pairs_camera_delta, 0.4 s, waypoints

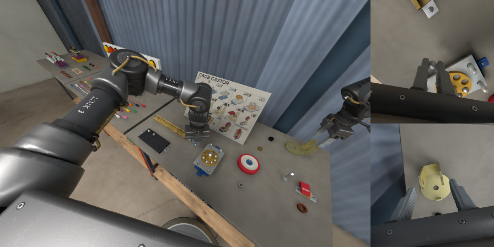R 656 78 604, 0 70 72, -38 67 -64, 60. L 54 104 636, 0 69 72, 100 -5 5, 15. Base. Camera 596, 0 -70 -72

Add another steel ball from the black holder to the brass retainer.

R: position x=+0 y=+0 z=+0 | L: position x=+80 y=+23 z=-19 rotation rx=-0.1 ry=-1.8 rz=-2.1 grip=-3 | base forward=+0 left=+0 turn_left=+0.0
